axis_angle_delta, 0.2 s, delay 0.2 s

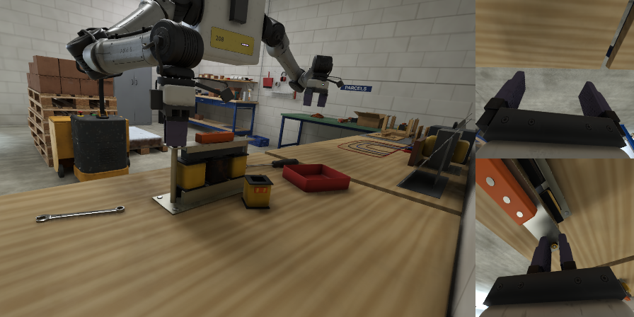R 508 -401 146, 0 0 -100, 98 -20 0, 17. L 249 373 228, 0 0 -100, 0 -100 0, 94. Base. Camera 962 -583 252, -77 58 -27, 58 81 10

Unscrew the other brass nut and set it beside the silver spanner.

right position: 0.0 0.0 0.0; rotation: -0.02 0.01 -1.00 18.3; gripper: 0.0
left position: 0.0 0.0 0.0
base: 0.0 0.0 0.0
